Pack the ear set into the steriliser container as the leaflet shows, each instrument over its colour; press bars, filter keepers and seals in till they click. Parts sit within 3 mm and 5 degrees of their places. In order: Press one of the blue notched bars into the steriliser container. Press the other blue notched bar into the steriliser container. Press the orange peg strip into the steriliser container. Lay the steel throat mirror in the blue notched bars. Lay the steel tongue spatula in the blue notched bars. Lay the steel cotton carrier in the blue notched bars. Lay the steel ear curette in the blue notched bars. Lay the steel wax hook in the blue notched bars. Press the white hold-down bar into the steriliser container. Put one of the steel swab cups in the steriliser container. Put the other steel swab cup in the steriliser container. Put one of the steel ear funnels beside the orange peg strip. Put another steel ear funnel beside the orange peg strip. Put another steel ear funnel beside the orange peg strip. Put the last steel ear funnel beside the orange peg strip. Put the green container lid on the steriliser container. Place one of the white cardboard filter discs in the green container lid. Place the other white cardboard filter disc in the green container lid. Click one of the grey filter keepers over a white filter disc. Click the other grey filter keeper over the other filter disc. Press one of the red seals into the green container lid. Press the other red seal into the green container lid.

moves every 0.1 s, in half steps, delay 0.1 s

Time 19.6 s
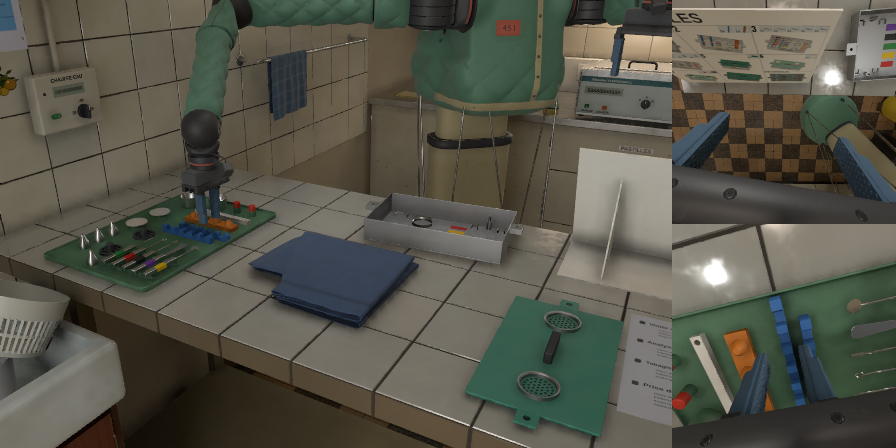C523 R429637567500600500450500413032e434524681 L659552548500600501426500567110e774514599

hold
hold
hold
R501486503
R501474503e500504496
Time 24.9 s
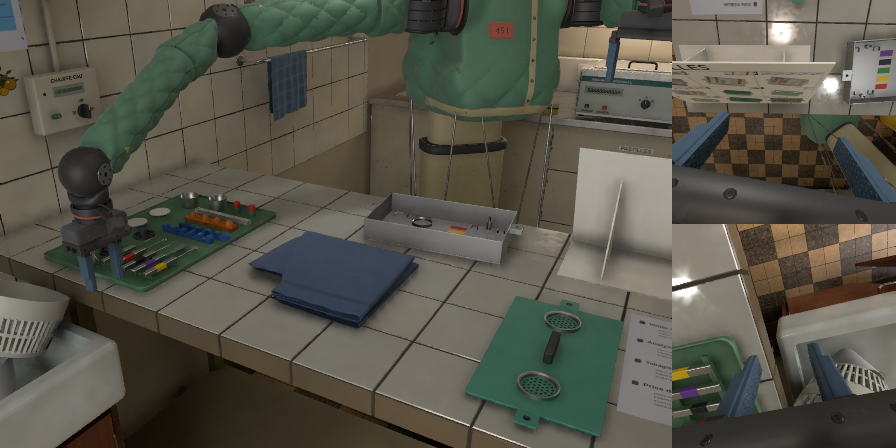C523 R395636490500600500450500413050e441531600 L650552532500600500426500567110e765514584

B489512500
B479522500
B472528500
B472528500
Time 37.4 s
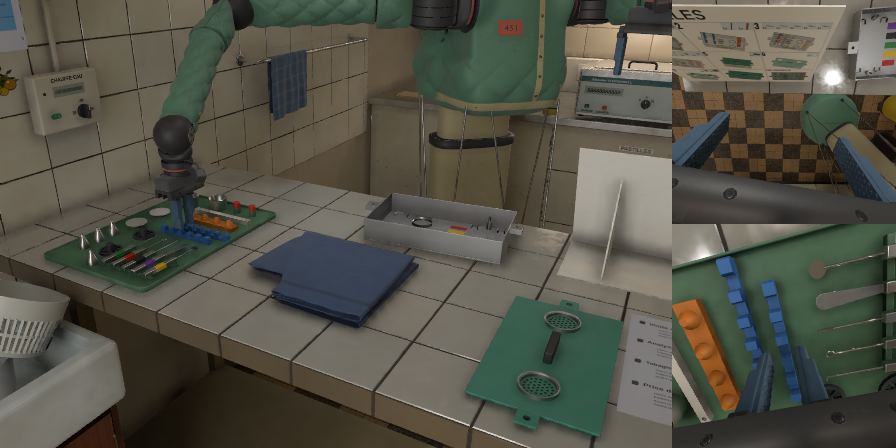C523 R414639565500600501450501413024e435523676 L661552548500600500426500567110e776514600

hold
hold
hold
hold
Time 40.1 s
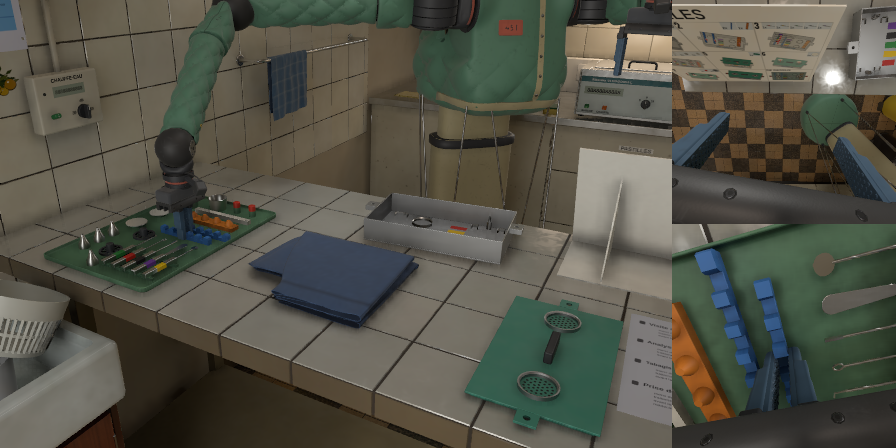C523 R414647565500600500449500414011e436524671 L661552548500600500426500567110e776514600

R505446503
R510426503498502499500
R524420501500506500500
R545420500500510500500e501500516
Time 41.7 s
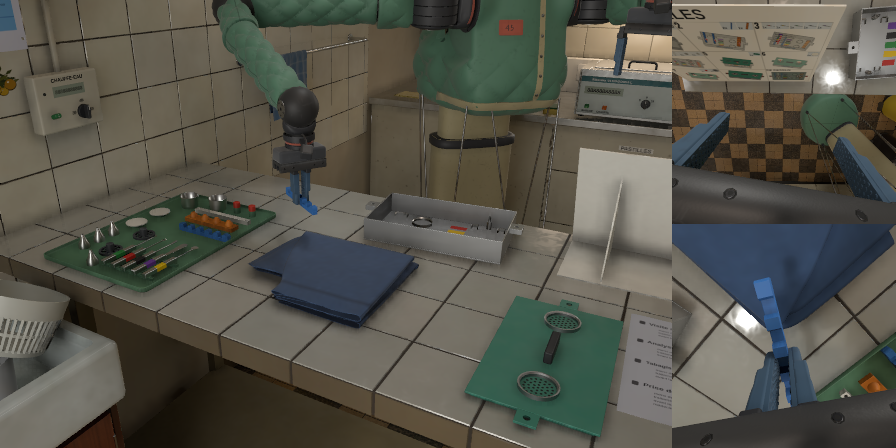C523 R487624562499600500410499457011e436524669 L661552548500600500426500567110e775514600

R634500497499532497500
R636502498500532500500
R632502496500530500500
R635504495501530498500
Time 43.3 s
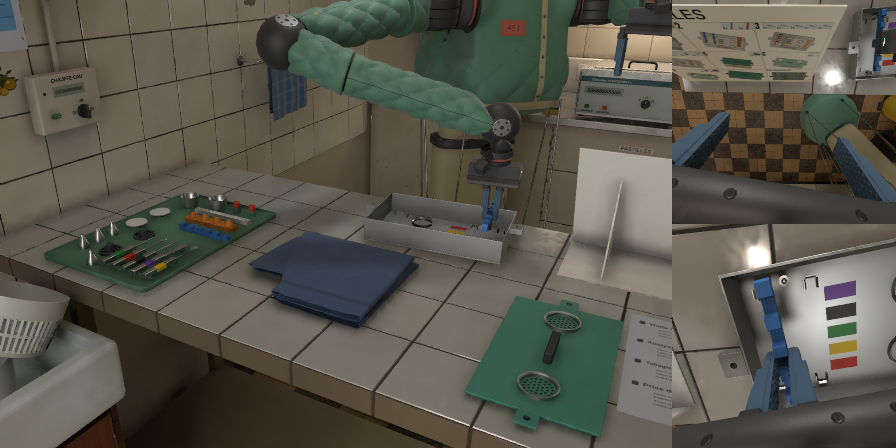C523 R593631556500600500408500539011e476537584 L661552548500600500426500567110e775514599

R513498502
hold
hold
hold
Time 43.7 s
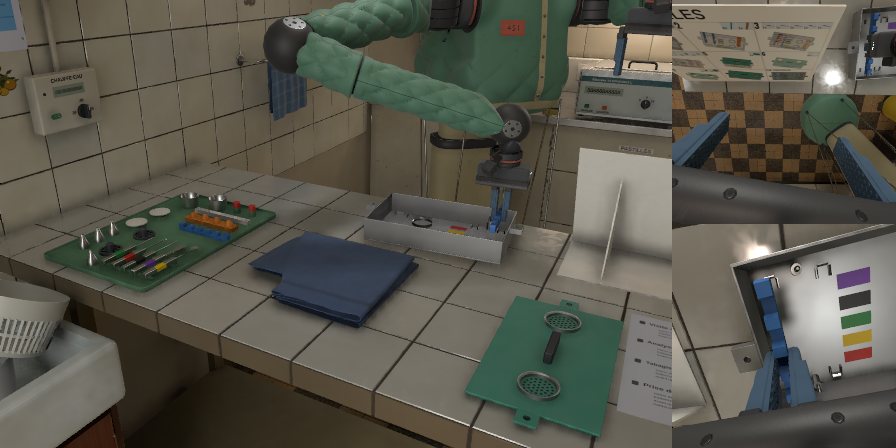C523 R596632556500600500409500541011e479537581 L661552548500600500426500567110e775514599

R503508504
R503522504
R501538503
R500546500
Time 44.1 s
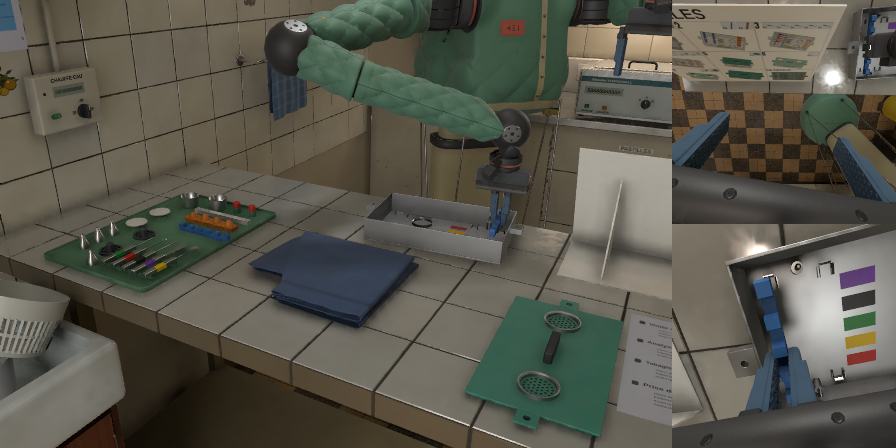C523 R596636556500600500409500541011e479539581 L661552548500600500426500567110e775514599

R501544503
R501534503
R501526503
R502520501
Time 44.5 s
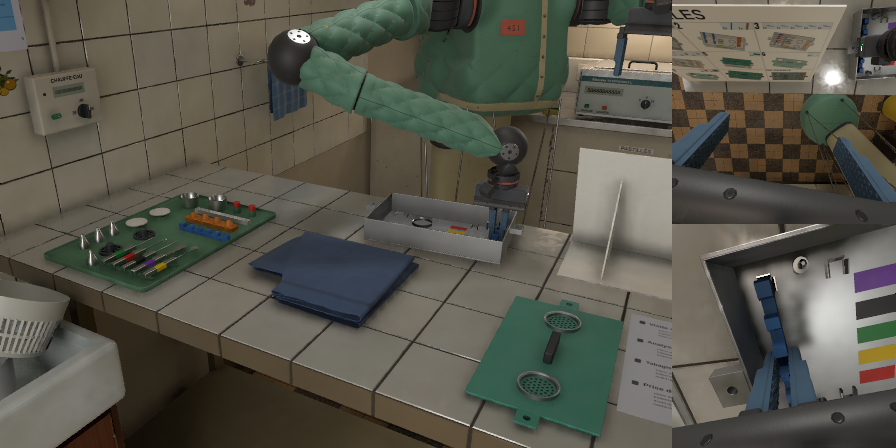C523 R596645556500600500409500541011e481544580 L661552548500600500426500567110e775514599

R501516503e512506490
R501514503
R501514503
hold
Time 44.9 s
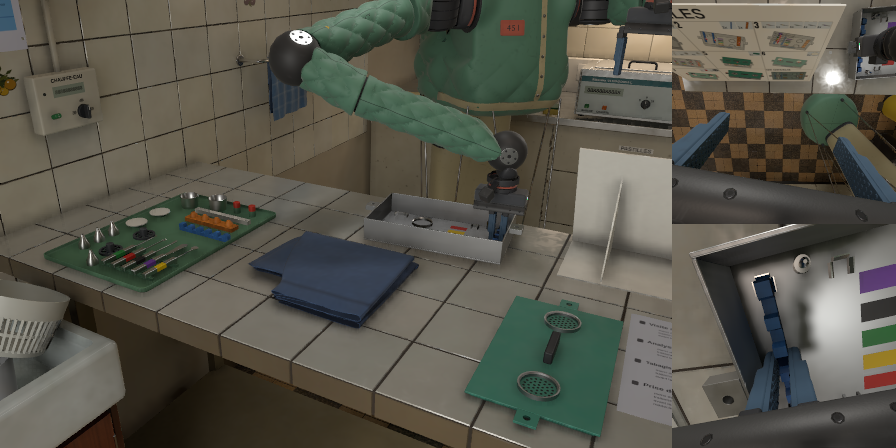C523 R596647556500600500409500541011e482544580 L661552549500600500426500567110e775514599

R501508503
R501502503
R501500503
hold
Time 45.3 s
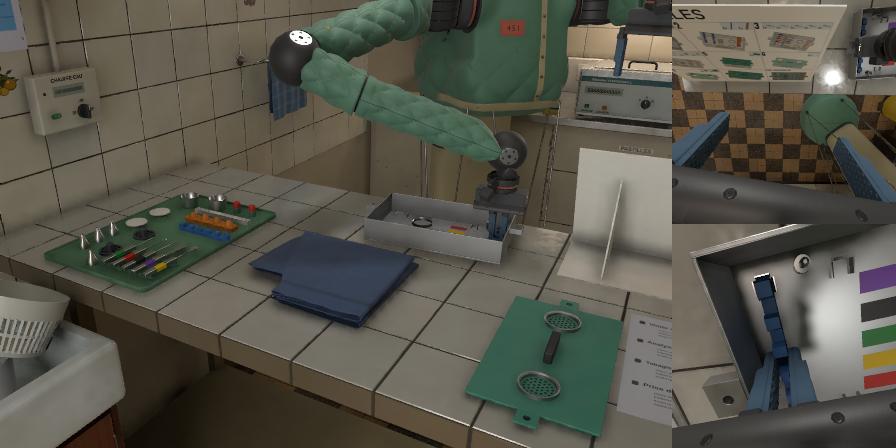C523 R596647556500600500409500541011e482544580 L661552548500600500426500567110e775514599

hold
R501496503
hold
hold
hold
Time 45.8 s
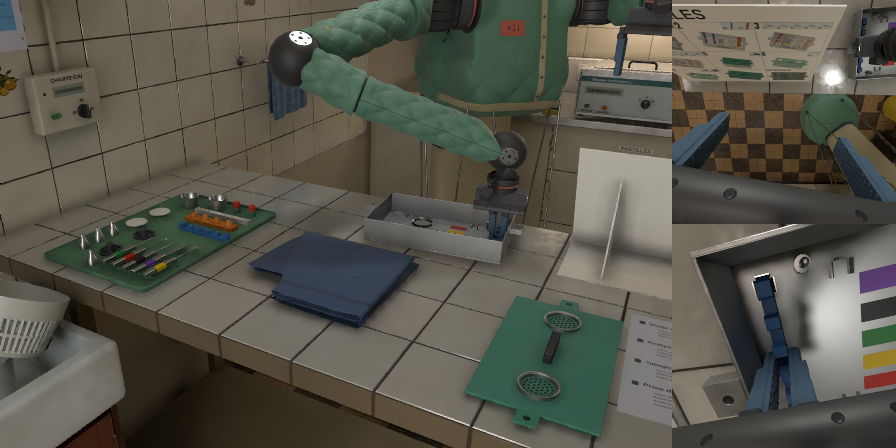C523 R596647556500600500409500541011e481544580 L661552548500600500426500567110e775514599

R503496504500500500510
R503496504500500500506
hold
hold
R501494503
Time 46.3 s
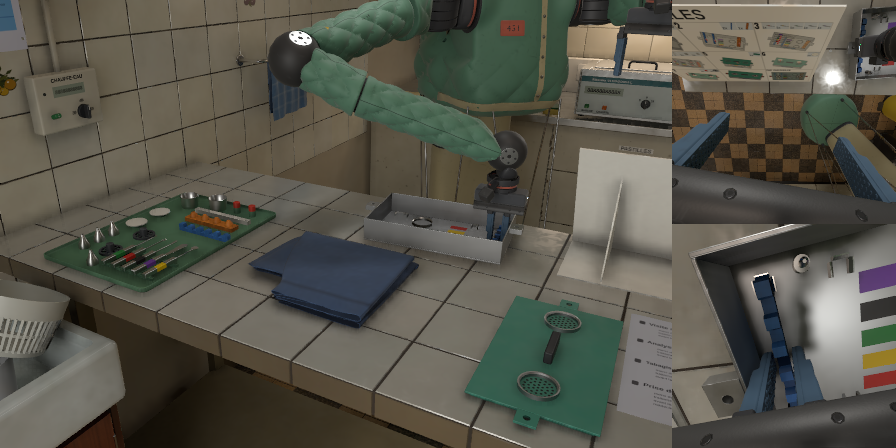C523 R596647556500600500409500542017e481544580 L661552548500600500426500567110e775514599

R501486503
R502468501
R502444501
R498424504
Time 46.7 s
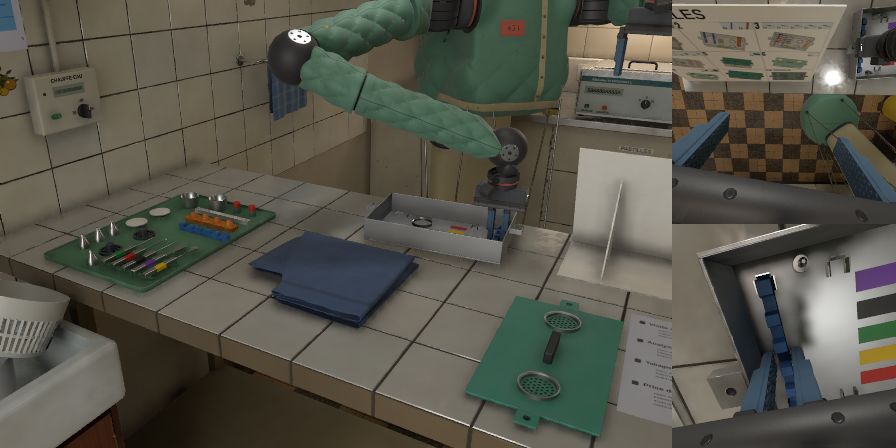C523 R596644556500600500409500541017e481543580 L661552548500600500426500567110e775514599

R490416506500498500500e482462509
R470422505500492500533e471460521
R436444507499484502500e449468548
R405468510500476500500e430478575
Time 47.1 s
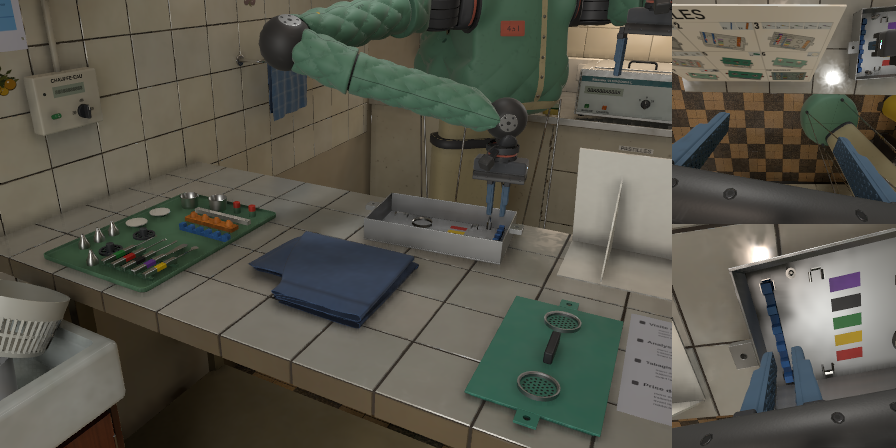C523 R593627556500600500408500539017e475535585 L661552548500600500426500567110e775514599

R382484511500472500500e423482593
R372494513500468500500e426482601
R375498512500468500500e435484601
R373498511499468502500e438490608
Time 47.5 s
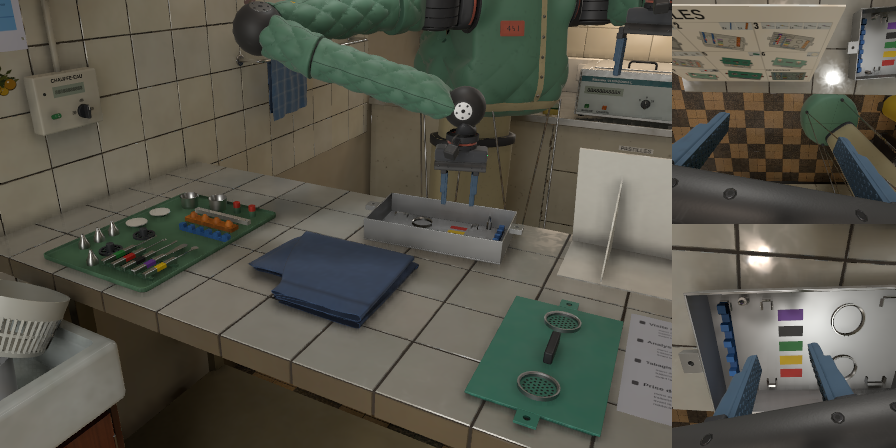C523 R569623558501600500402501519050e457530606 L660552548500600500426500567110e775514599

R373498511499468502500e445486607
R370498512499468502500
R372496513501468503500
R370498512502468501500
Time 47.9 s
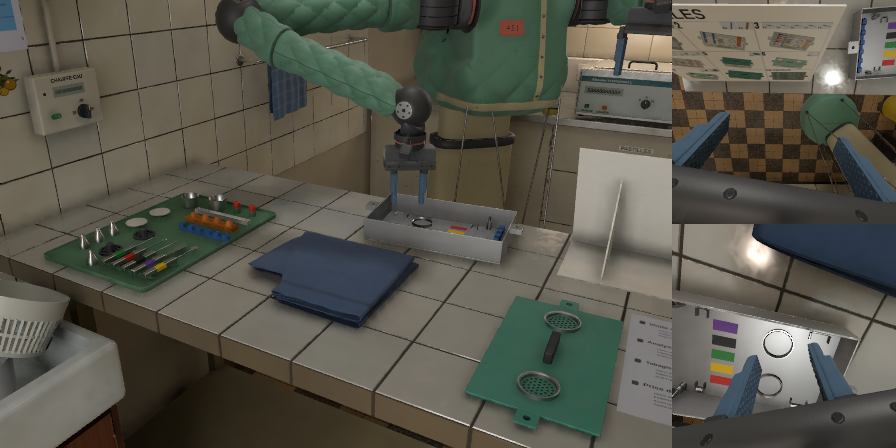C523 R541623560501600499400500495050e444527632 L661552548500600500426500567110e775514599

R368498511500466500500
R372500513499468502500
R370500512499468502500e489496580
R370502512499468502500e490498573 L504498502
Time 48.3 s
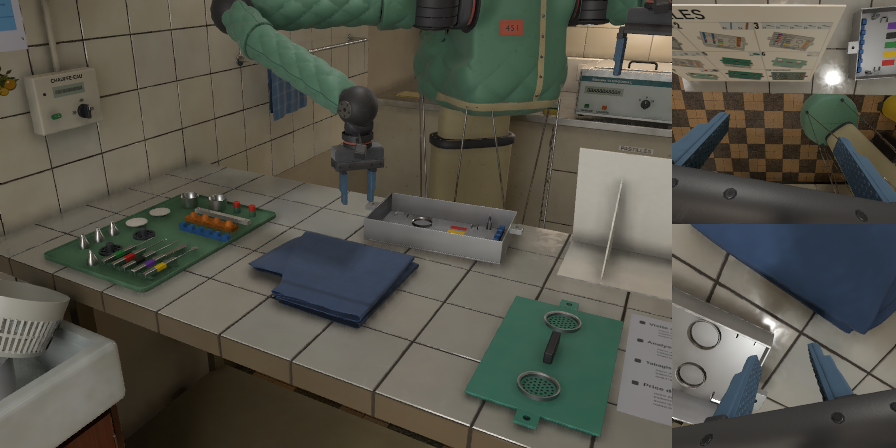C523 R512624563500600500404500471050e437524656 L661552548500600500426500567110e775514599

R373502511499468502500e493496562
R375504512500468500500e495492549
R373506511500468500500e499496542
R370508512499466502500e500498536
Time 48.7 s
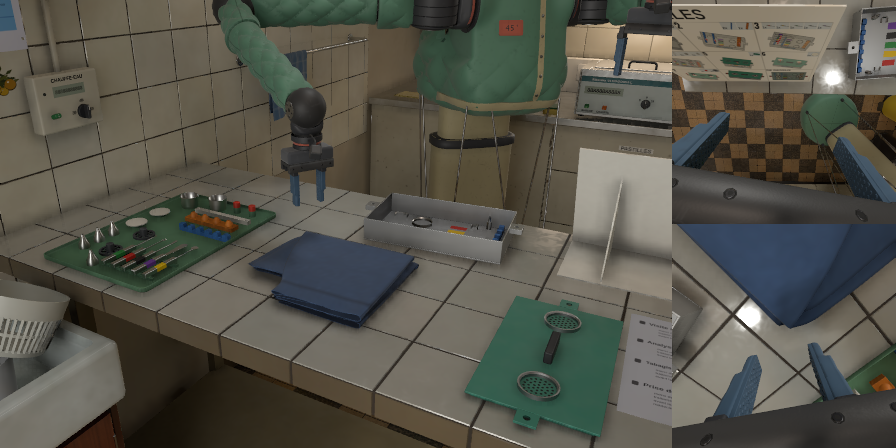C523 R484625565501600500414500449050e436523673 L661552548500600500426500567110e775514600

R370508512499466502500e500498527
R375510512499468502500e500498513
R370510512499468502500e501500507
R375510512499468502500
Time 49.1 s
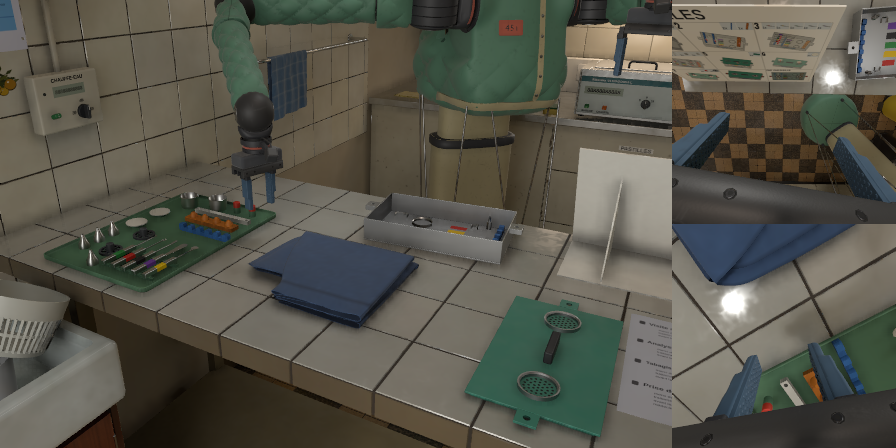C523 R456628567501600499429500430050e435522683 L661552548500600500426500567110e775514600

R385508513499472502500
R405510510499476502500e497504483
R431520507501482503500e498508474
R457526505502488501500e498506470
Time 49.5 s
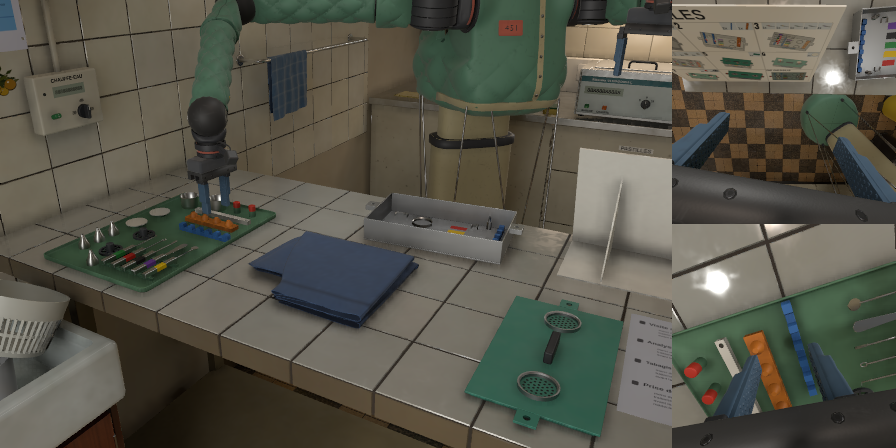C523 R431631569500600499445500416050e435522685 L661552548500600500426500567110e776514600

R480522503e498504470
R494514504e499504475
R501504503499500502500e498502481
Re500502482
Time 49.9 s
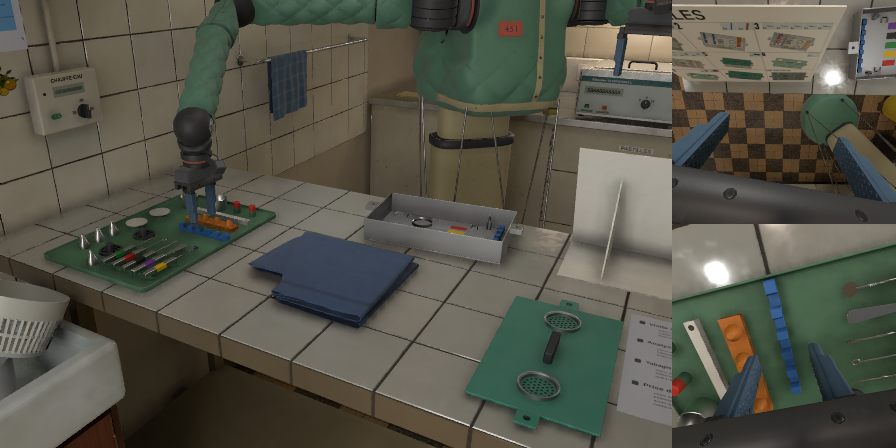C523 R424636569500600500450500413050e435523682 L661552548500600500426500567110e776514600

hold
hold
hold
hold
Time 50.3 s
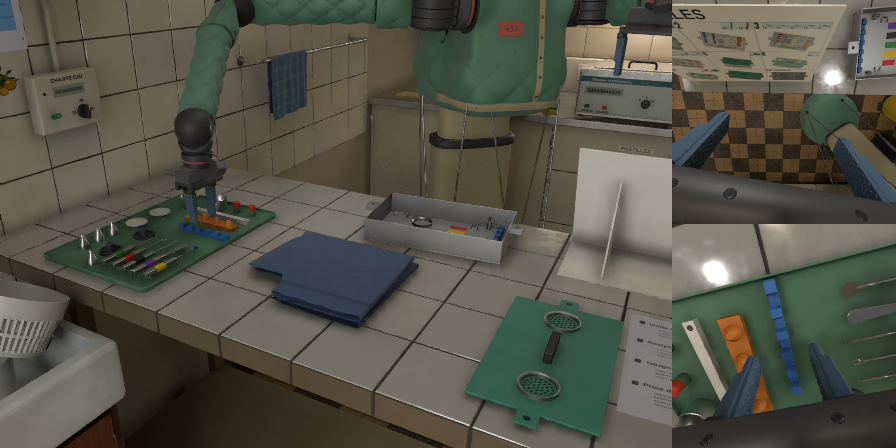C523 R425636569500600500450500413050e435522682 L661552548500600500426500567110e776514600

R502496501
R502496501
hold
hold
R501504503500500500471
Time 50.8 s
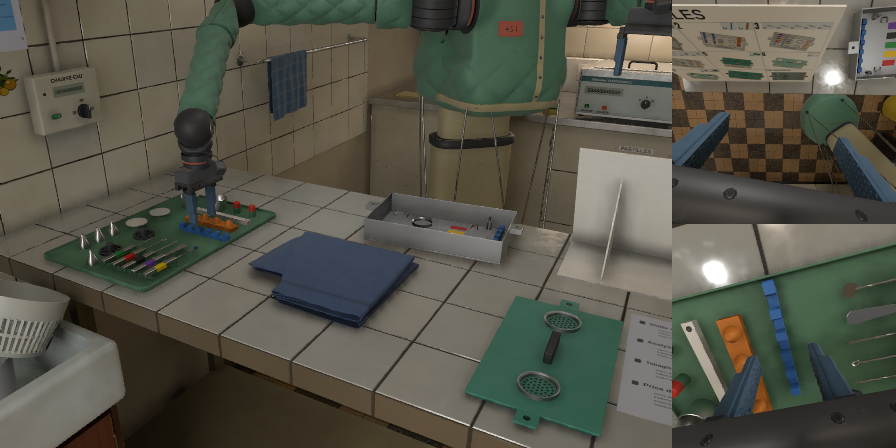C523 R425636569500600500450500413050e435523682 L661552548500600500426500567110e776514600

R501512503
R502520501
R502524501
R503524504
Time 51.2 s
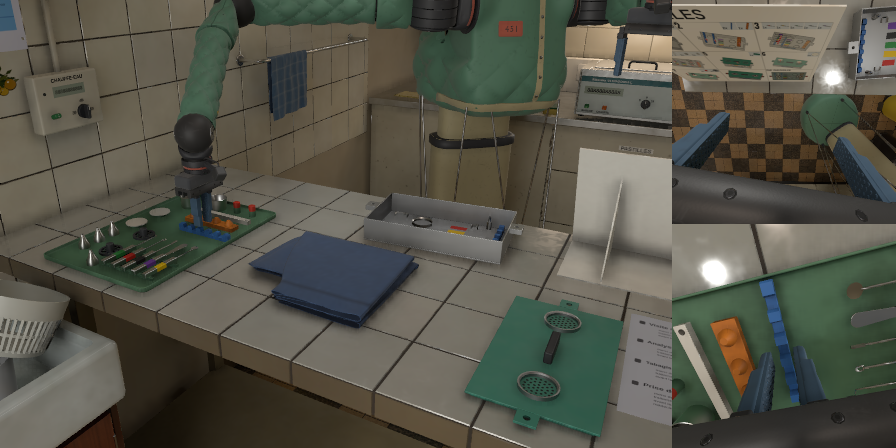C523 R424640569500600500450500413021e435523680 L661552548500600500426500567110e776514600

R503522504
R503518504
R502512501
R501504503
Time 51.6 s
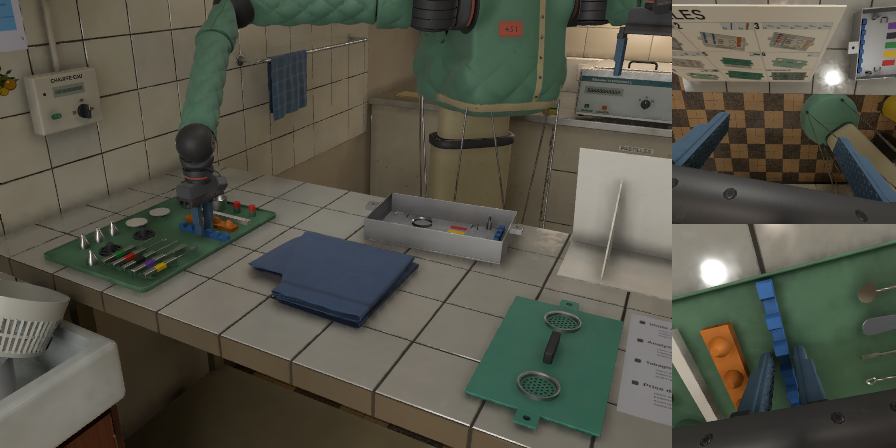C523 R425646569500600500450500413021e435523677 L661552548500600500426500567110e776514600

hold
hold
R503496504498500499479
hold
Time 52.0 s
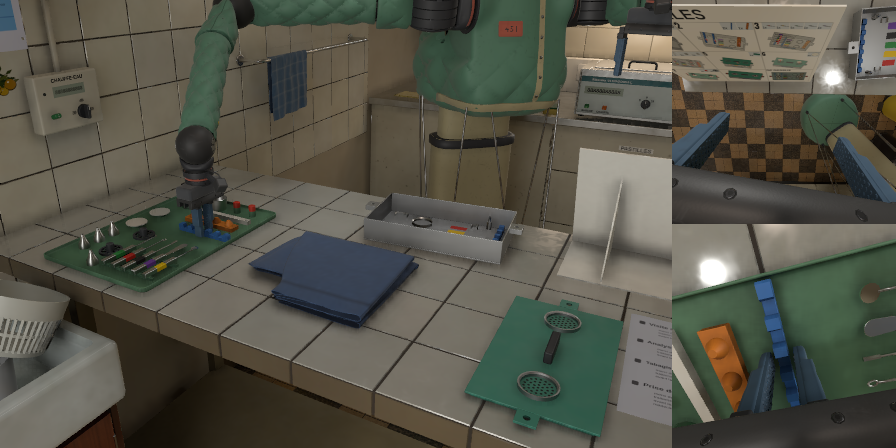C523 R424646569500600500450500413021e435523676 L661552548500600500426500567110e776514600

R501496503500500500500
hold
R502496501
hold
hold
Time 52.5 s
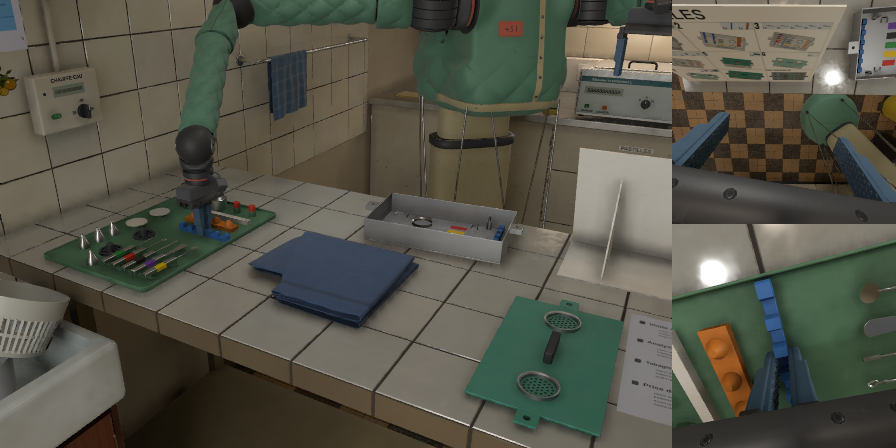C523 R424646569500600500450500413011e435523676 L661552548500600500426500567110e776514600

hold
R501484503
R503470504
R504446505
R510424503500502500500
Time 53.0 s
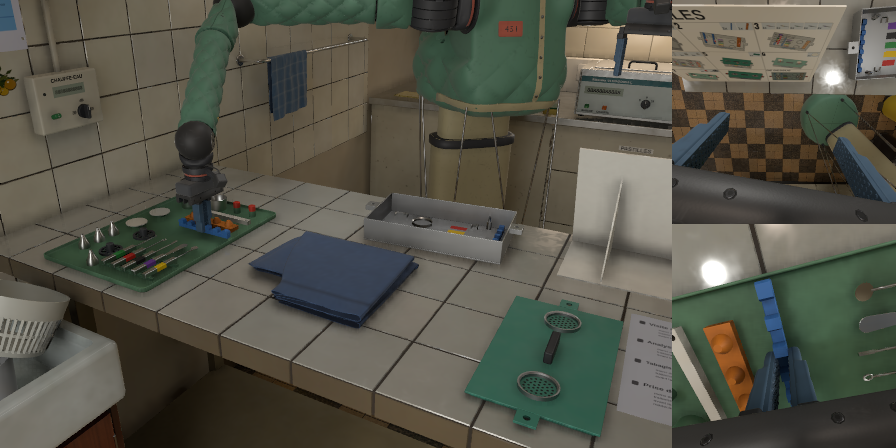C523 R425642569500600500450500413011e435522678 L661552548500600500426500567110e776514600

R526416502500508500500e499506524
R547420500500512500500e499510520
R577440499500520500500e499506506
R609462497500528500500e499500488
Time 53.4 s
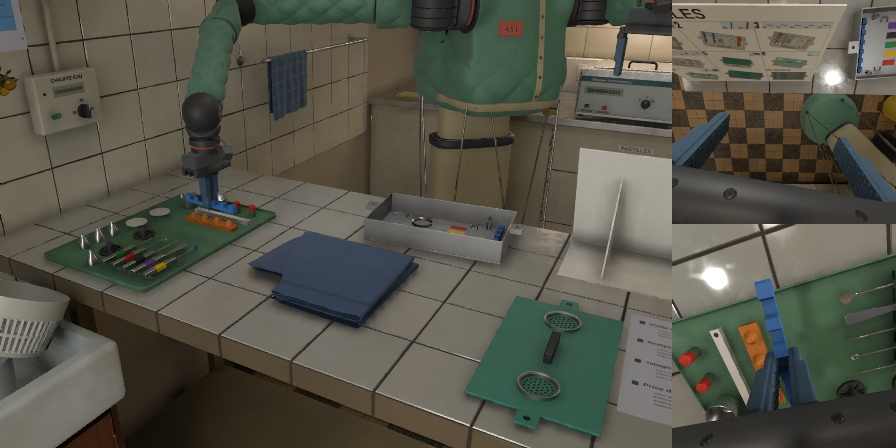C523 R432626569500600499444499417011e436522686 L661552548500600500426500567110e776514600

R625484497500534500500e498502474
R635492495501536498500e498504461
R637496496501536498500e499504454
R639496497501536498500e499504445
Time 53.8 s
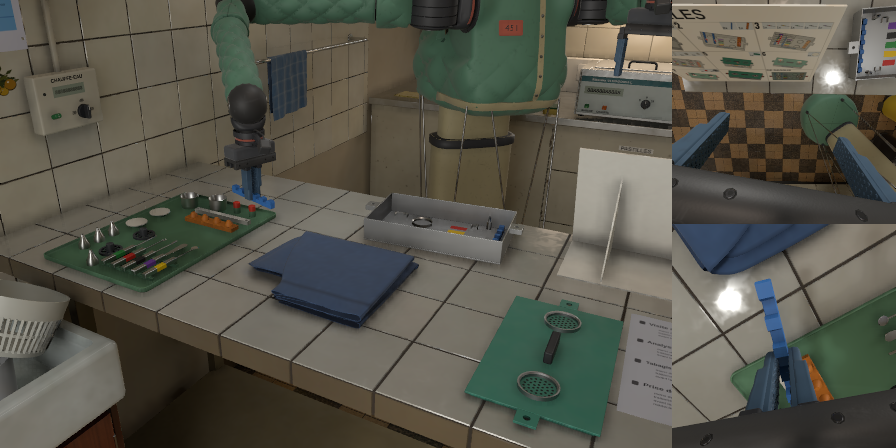C523 R459623567500600500425500434011e435522685 L661552548500600500426500567110e776514600

R636498498498536499500e500506439
R636498498498536499500e502508429
R633498498501536498500e503508419
R639500497501538498500e507508407
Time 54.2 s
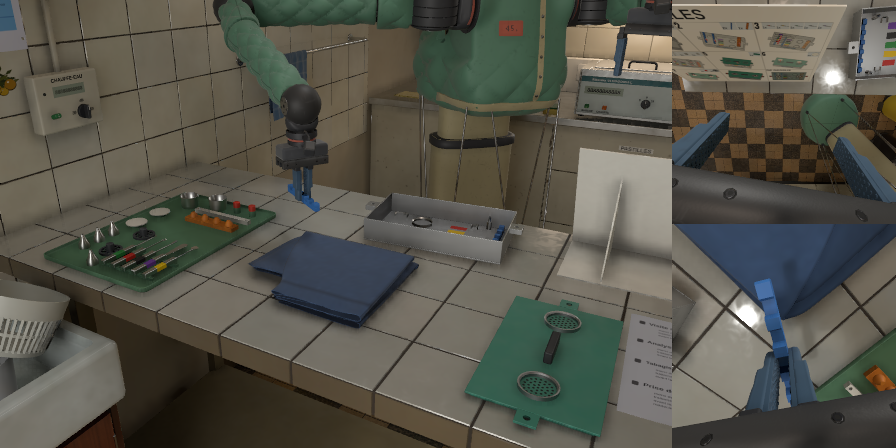C523 R488623566500600499410499456011e435523675 L661552548500600500426500567110e775514599

R637504496500538500500e512512398
R637504496500536500500
R636504498501536498500
R636506498499536497500
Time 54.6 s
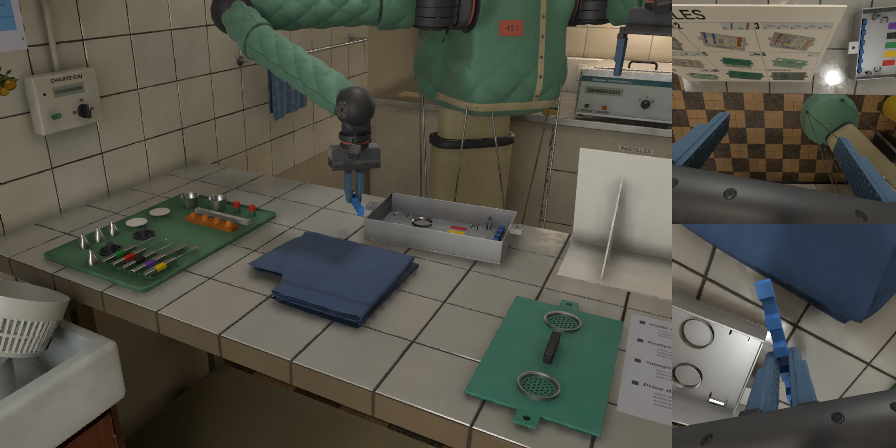C523 R518625565499600500401499483011e437525656 L661552548500600500426500567110e775514599

R636508498498536499500
R636508498500536500500
R639510497500536500500e558518356
R630512497500536500500e567514361
